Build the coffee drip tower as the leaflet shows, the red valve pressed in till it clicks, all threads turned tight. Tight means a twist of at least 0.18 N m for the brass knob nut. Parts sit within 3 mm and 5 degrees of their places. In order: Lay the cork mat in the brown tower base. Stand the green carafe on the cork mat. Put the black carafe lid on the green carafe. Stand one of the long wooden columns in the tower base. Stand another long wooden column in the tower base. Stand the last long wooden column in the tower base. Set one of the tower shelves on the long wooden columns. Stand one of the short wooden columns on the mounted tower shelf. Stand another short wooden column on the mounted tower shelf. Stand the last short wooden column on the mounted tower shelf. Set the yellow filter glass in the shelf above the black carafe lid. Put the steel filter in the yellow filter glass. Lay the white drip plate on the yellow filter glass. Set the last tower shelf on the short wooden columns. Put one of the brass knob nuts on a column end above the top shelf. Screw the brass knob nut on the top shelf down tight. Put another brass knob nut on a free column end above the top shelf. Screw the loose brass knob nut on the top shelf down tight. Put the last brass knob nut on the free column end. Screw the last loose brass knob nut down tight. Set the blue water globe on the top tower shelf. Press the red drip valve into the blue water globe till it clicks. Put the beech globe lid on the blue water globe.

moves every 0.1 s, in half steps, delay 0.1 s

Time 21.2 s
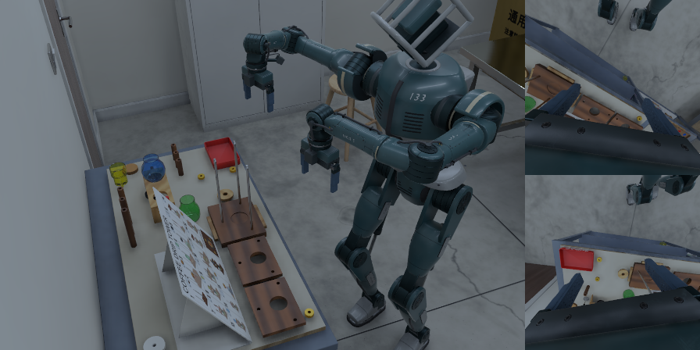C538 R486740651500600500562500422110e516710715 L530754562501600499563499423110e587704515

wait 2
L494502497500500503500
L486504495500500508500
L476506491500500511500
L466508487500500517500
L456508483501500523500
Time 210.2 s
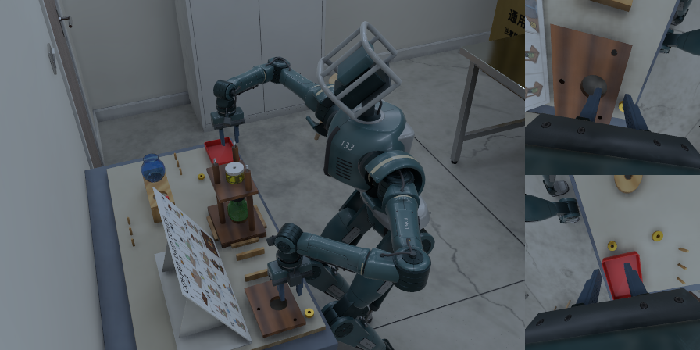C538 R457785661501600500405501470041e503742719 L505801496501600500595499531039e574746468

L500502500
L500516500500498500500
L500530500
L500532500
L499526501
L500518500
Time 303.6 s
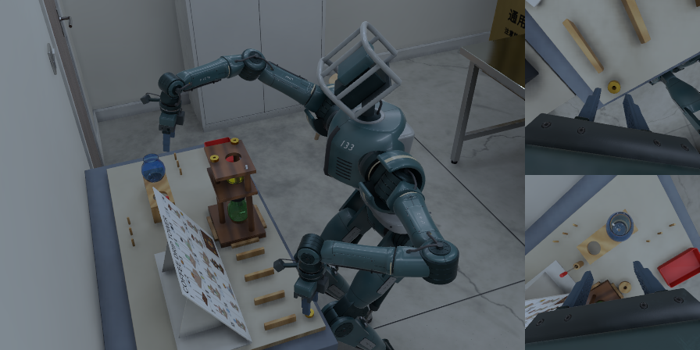C538 R410755619482598501504500600072e480708663 L518803488500600500546500589041e590741469

R464522526500462506500
R463524528499464504500
R461528526499464504500
R461528526499462504500
R461532526499464504500
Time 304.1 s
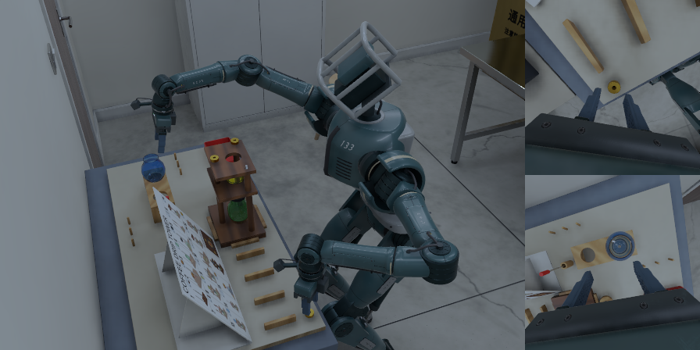C538 R400762626479597493470500595072e477715667 L518803488501600500546500589041e590741469

R462534525499466504500
R472532515499476504500
R482526505500486503500
R492514500
R499506499500498500500
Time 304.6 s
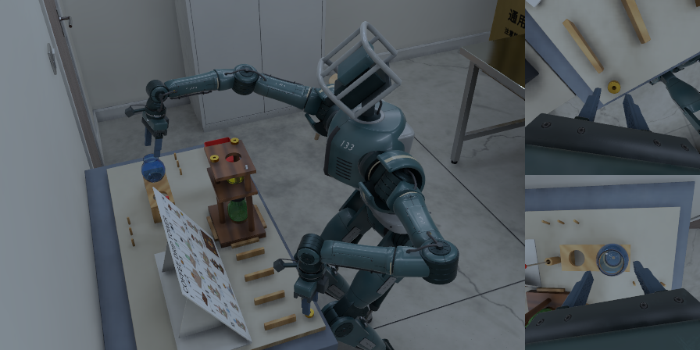C538 R392770631478597487449500586072e474723666 L518803488500600500546500589041e590741469

hold
hold
L497518503
L494536506501500499500
L497538506
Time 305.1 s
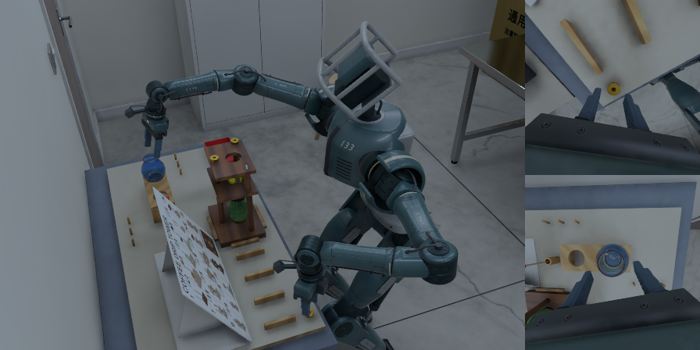C538 R392770631478597487449500586072e473723666 L518806488501600500546500589041e590741469

L500532503
L500522500
L500512500
L500504500
hold
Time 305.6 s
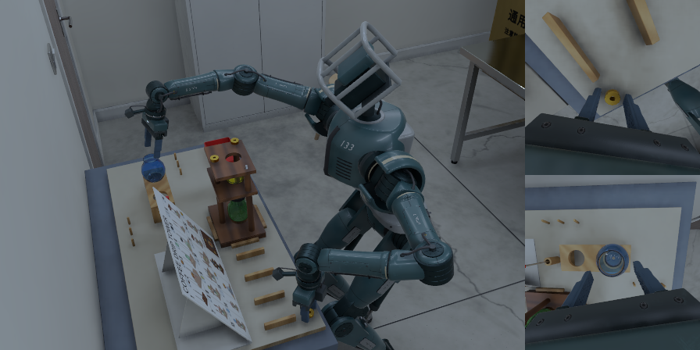C538 R392770631478597487449500586072e473723666 L518812489501600500546499589041e588742468

L500500500500500500481
hold
hold
hold
hold
hold
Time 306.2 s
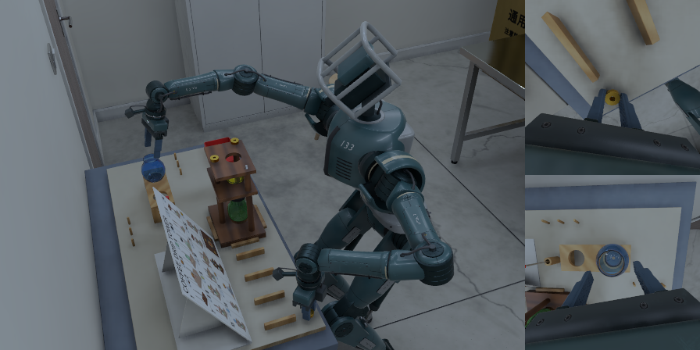C538 R392770631478597487449500586072e473723666 L518812489501600500546499589024e588742468

L500500500500500500496
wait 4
L500486500
L500472500
L500466500
L500470500
L500482500
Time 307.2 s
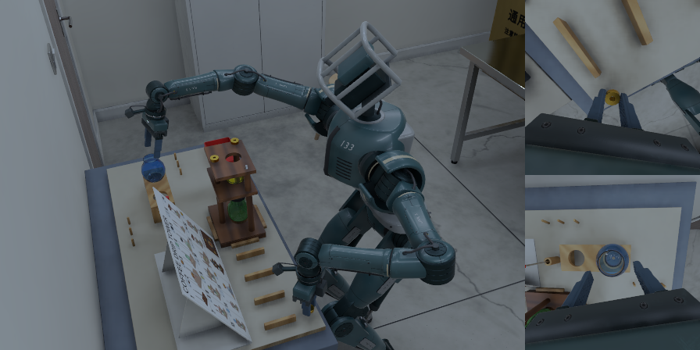C538 R392770631478597487449500586072e473723666 L518807489501600500546499589024e589741468

hold
hold
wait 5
L497488506
L493472513
L484456534500494500500
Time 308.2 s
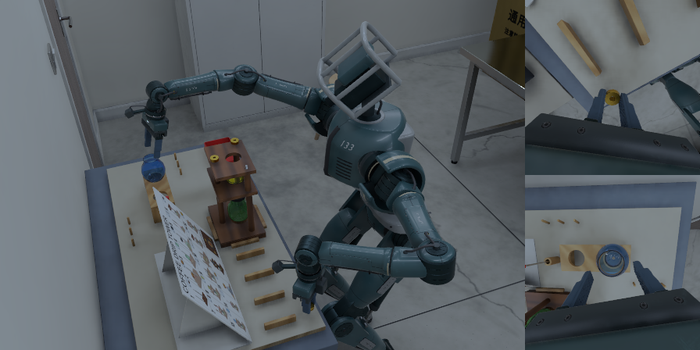C538 R392770631478597487449500586072e473723666 L518804489501600500546499589024e589741469

L475444556500486500500
L468438569500482500500
L464434576501480501500
L465432574501478501500
L465430574501476499500
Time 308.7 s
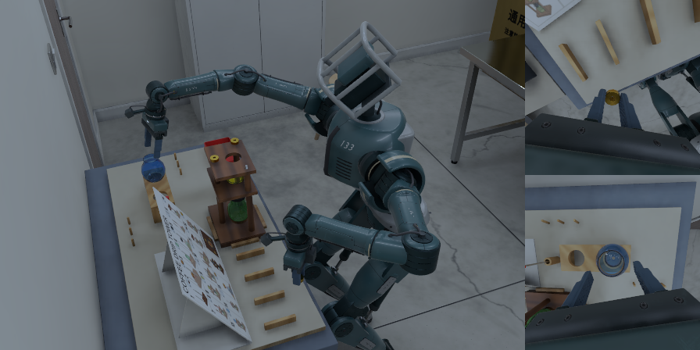C538 R392770631478597487449500586072e473723666 L510789504501600500535500594024e576732469

L465430574501476499500
L464428573500476500500e440438534
L466430570500476500500e446438540
L466428570501476501500e447444544
L465430572501476501500e447448547
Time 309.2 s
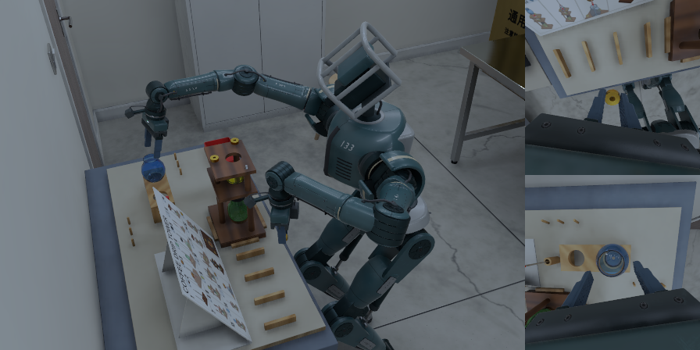C538 R392770631479597487449500586072e473723666 L501769524501600500512500599024e559716478

L464430573500476500500e448446555
L464436576500476500500e448450561
L462440577500476500500e451456566
L460446580501478499500e451458572
L460448583500478500500
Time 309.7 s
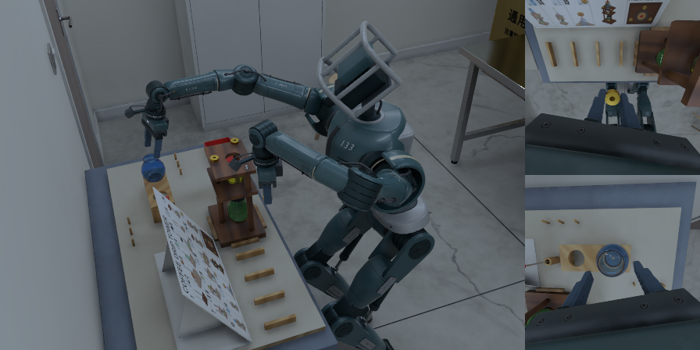C538 R392770631478597487449500586072e473723666 L490751544501600500489500599024e544702494

L461454582501480501500
L462462577501482501500
L472478559500488500500
L483492539500494500500
L492500517
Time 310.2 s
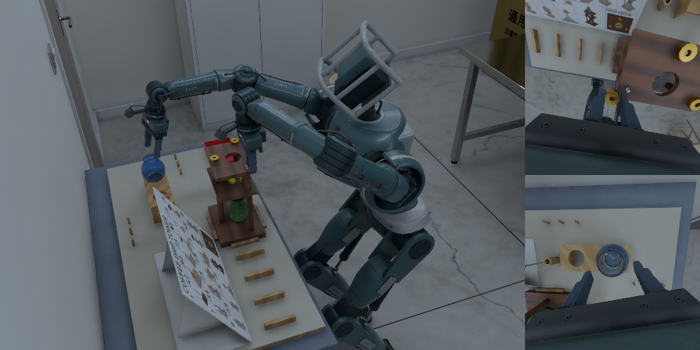C538 R392770631478597487449500586072e474723666 L480740565502600500472501596024e533695513

hold
hold
hold
L490502507
L482502513
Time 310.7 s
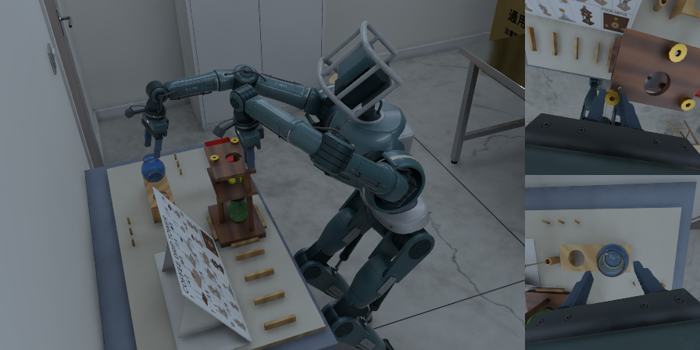C538 R392770631478597487449500586072e473723666 L479740567501600500471500596024e532695515

L485504513499498501500
L493506507
L497508503
L499510501
L500512500
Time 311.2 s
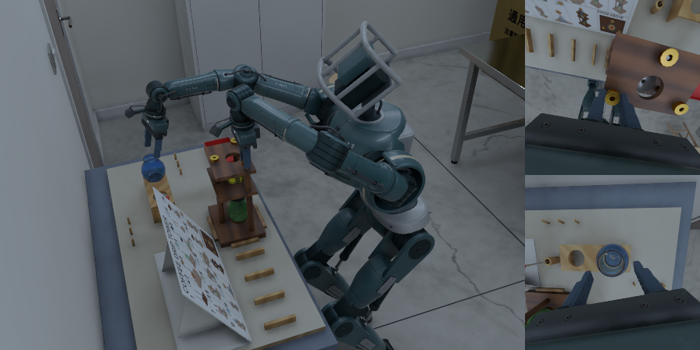C538 R392770631478597487449500586072e473723666 L476741570501600500470500595024e529696518

L500510500
L500506500
L499504499
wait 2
L499504499500544500500
L499504499500588500500
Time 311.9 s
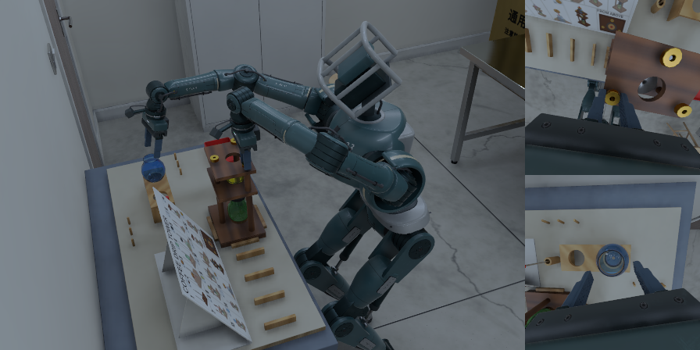C538 R392770631478597487449500586072e473723666 L476743570501600500470500595024e529696518

L500504500500604500500e487522490
L500504500500604500500
L500504500500606500500
L499504499501604499500
L499504499501606499500
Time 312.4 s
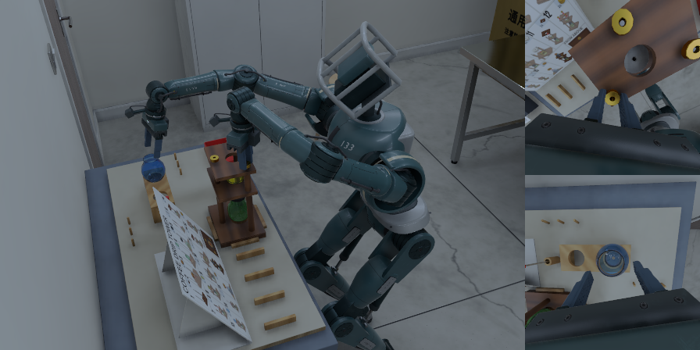C538 R392770631478597487449500586072e473723666 L476743570500600499557500582024e525702516

L499504499500606500500e488520492
L499504499500604500500
L499504499500604500500e491518495
L500504497500604500500e500504497
L500504497500604500500
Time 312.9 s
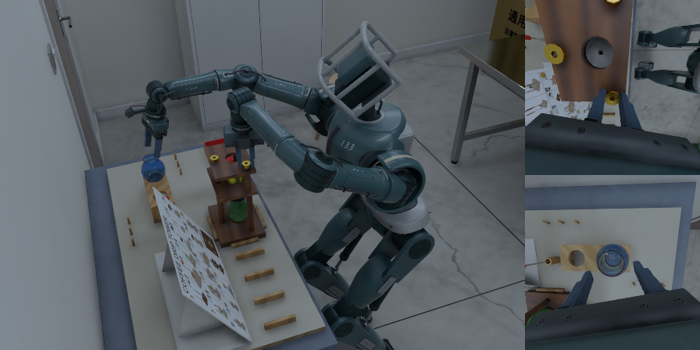C538 R392770631478597487449500586072e473723666 L476743570501600499600499508024e522708514

L500504497500604500500e501500499
L500504497500604500500
L500504497500606500500e501500499
L500504497500606500500e501498499
L500504497500606500500e499502499
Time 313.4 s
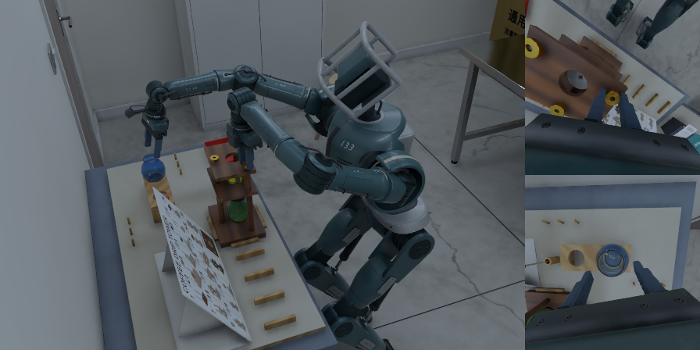C538 R392770631478597487449500586072e473723666 L477743570500600500554500416024e522708514

L500504497500606500500e501500499
L500504497500604500500
L500504497500590500510
L499504499500516500507e499500499
L500502500500440500500
